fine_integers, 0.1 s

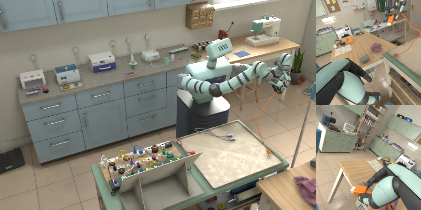R 582 163 331, -2 32 -95, 89 44 13, 5, tips 13 28 104, 13 52 105, 6 38 53. L 430 334 243, 0 -51 -86, -100 0 0, 16, tips 13 -19 105, 12 -59 105, 5 -36 62. Base. Camera 1795 -1125 1320, -77 32 -55, 39 92 -2
58161,16348,33113,-15119,-25030,-3997,516,1266,2757,10397,1316,5245,10500,561,3821,5258,42970,33360,24283,19254,-19213,5254,1580,1271,-1943,10465,1249,-5944,10544,510,-3622,6195,0,0,0

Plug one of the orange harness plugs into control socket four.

55426,19509,33124,-12866,-27152,-3390,0,1462,4437,9789,1587,3550,9868,560,3828,5258,42981,33358,24280,19259,-19221,5251,1601,1278,-1928,10467,1236,-5914,10564,491,-3652,6207,1,3,1
